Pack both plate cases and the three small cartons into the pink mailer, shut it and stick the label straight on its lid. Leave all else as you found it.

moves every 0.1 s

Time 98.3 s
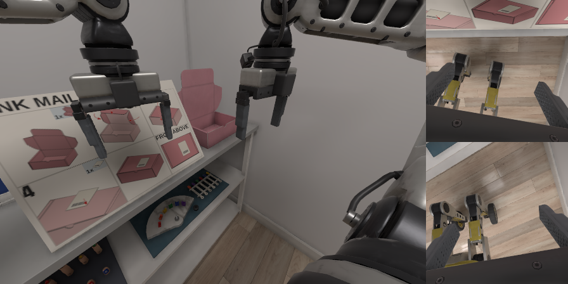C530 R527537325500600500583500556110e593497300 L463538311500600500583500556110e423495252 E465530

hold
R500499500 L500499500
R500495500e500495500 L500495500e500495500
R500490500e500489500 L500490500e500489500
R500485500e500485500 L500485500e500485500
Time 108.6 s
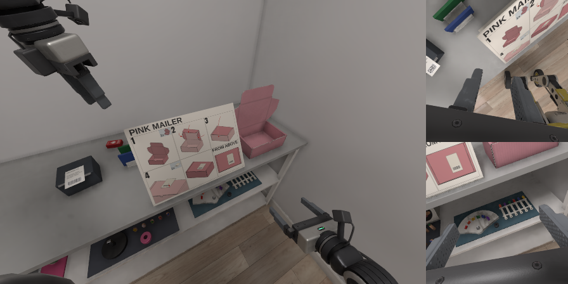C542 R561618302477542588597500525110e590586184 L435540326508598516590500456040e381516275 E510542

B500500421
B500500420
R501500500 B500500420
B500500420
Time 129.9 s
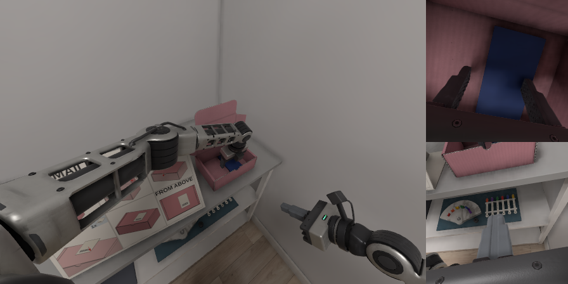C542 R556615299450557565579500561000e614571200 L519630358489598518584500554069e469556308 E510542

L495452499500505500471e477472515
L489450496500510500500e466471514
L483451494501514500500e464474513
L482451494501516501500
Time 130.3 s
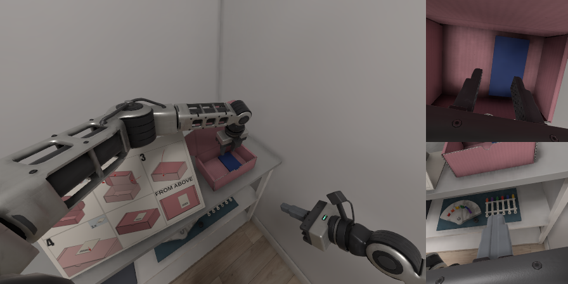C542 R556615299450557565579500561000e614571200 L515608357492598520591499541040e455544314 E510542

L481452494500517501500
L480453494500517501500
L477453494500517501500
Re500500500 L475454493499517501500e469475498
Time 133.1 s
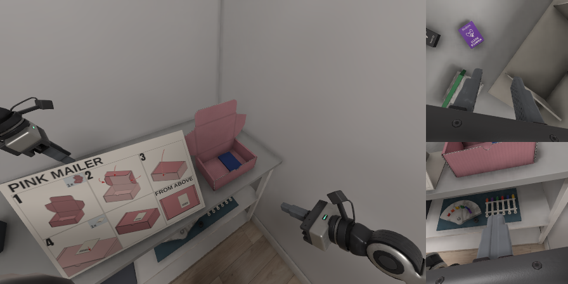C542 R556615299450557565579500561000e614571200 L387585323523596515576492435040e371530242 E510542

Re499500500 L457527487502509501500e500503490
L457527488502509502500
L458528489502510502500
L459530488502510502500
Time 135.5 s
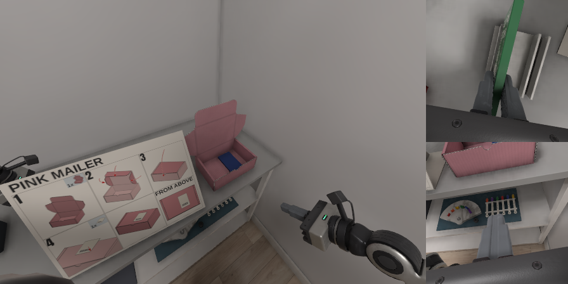C542 R556615299450557565579500561000e614572200 L353625314522597514555500416009e372534253 E510542

hold
hold
hold
L501484500
L502468502
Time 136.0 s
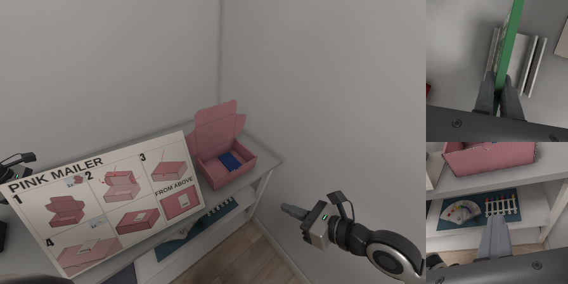C542 R556615299450557565579500561000e614572199 L354620314521597514555500416009e372533251 E510542

L508462507501501500500
L517463514501502501500
L525466522501502501500
L531468526501502502500
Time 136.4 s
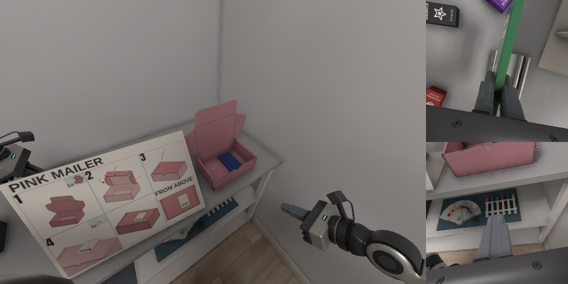C542 R556615299450557565579500561000e614572200 L362604321520597515553502415009e371532246 E510542

L535468527500502502500
L535467526500502502500
L536467524500501502500
L537467521500501503500
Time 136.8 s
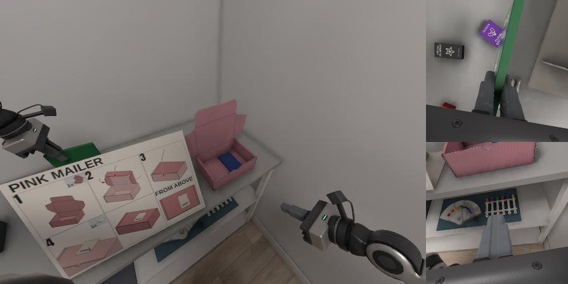C542 R556615299450557565579500561000e614572200 L378589332516598515551504414009e372532251 E510542

L537467519499500503500
L538467518499499503500
L539467516499499502500
L540467513498499502500
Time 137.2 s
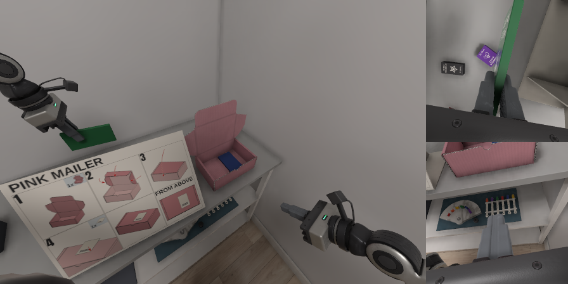C542 R556615299450557565579500561000e614572200 L395574340512598513551505414009e374532261 E510542

Re499500500 L541467511498499502500e509492529
L541468511498498502500
R500500500 L542468509499497501500
L544470507498497501500
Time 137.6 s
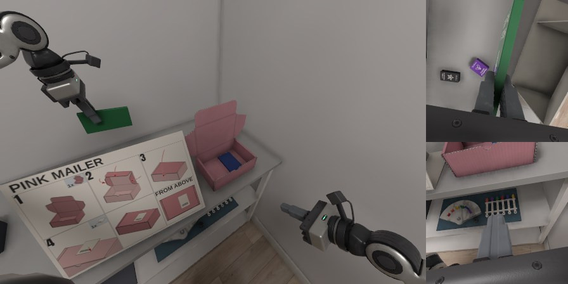C542 R556615299450557565579500561000e614572199 L414560344508599511554505416009e379528274 E510542

L545471506498496500500
L546471505498496499500
L546473503498496499500e522484528
L547474503499495498500e522483524
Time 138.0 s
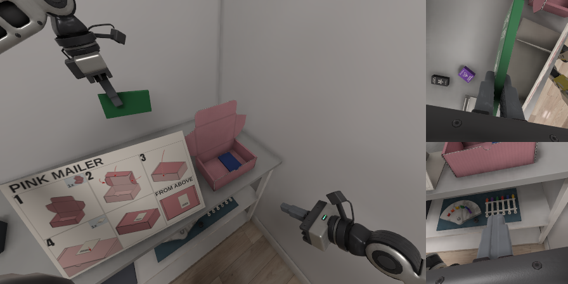C542 R556615299450557565579500561000e614572199 L435547346508599509560502420009e388522287 E510542

L549476502499494497500
L551478501498493497500
L552481500498492496500
L552484499499491495500
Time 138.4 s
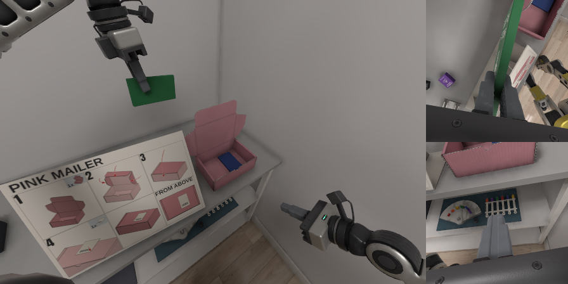C542 R556615299450557565579500561000e614572199 L457538346512599507569497427009e400516298 E510542

L553488499499490494500e527488516
L555492498499488493500e527489514
L555499498500486493500e526493513
L554507498500484493500
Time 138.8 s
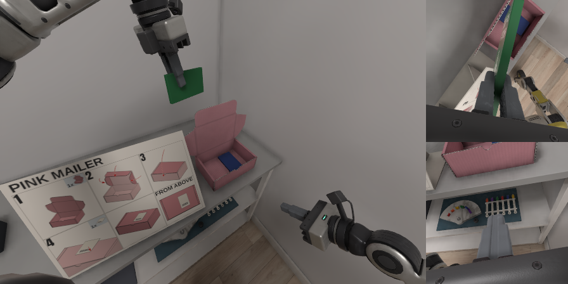C542 R556615300450557565579500561000e614572199 L482536345520598510581489443009e412511305 E510542

L551516499500480492500
L547525500500478492500
L541534500500476493500
L534541501500475495500
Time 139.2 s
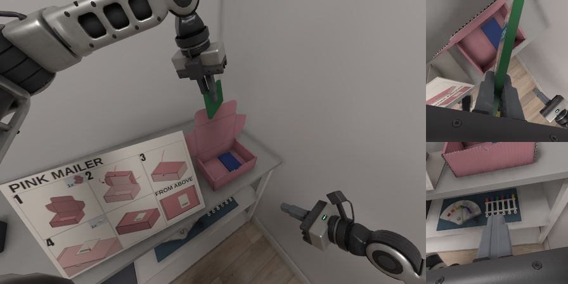C542 R556615299450557565579500561000e614572199 L502548344525595517594480474009e422514310 E510542

L526547502501475496500e513512507
L521550503501474497500
L516551503501474498500
L512553503501475499500
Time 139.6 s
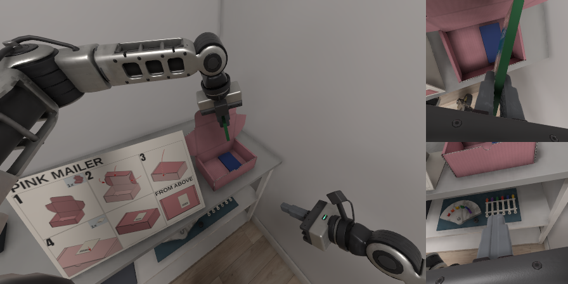C542 R556615300450557565579500561000e614572200 L511570346520594527597477512009e429521313 E510542

L509553503501476499500
L507553504501476499500e518520505
L506553504501476500500e521520504
Re501500500 L505549503501477500500e522523503
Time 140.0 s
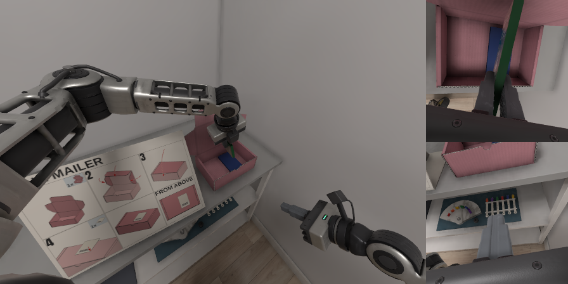C542 R556615299450557565579500561000e614572199 L514594347509594534586476545009e438530316 E510542

L503530502500486500500e513517501
L500509500e503506500
Le499499500
hold
